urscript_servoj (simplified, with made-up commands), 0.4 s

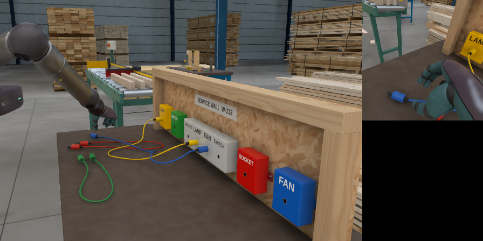R joints 38 81 56 113 -26 5 -32, 418 246 68, -31 43 -85, 66 74 14, 35, tips 15 22 124, 24 72 125, 6 72 126, -10 40 66, -22 39 59. Torso joints 766. Base. Camera 701 -1123 412, 4 97 -23, 100 -5 0
servoj([0.6617, 1.4067, 0.9853, 1.9684, -0.4554, 0.0877, -0.5622])
rq_move(162)
set_thumb([0.015, 0.022, 0.124])
set_index([0.024, 0.072, 0.125])
set_middle([0.006, 0.072, 0.126])
set_ring([-0.010, 0.040, 0.066])
set_little([-0.022, 0.039, 0.059])
set_torso([0.766])
set_base([0.000, 0.000, 0.0000])

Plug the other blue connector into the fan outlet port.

servoj([0.5481, 1.4458, 0.8937, 2.0113, -0.4487, -0.1083, -0.5508])
rq_move(161)
set_thumb([0.014, 0.021, 0.125])
set_index([0.024, 0.072, 0.126])
set_middle([0.006, 0.072, 0.125])
set_little([-0.021, 0.039, 0.059])
set_base([0.000, 0.000, 0.0005])
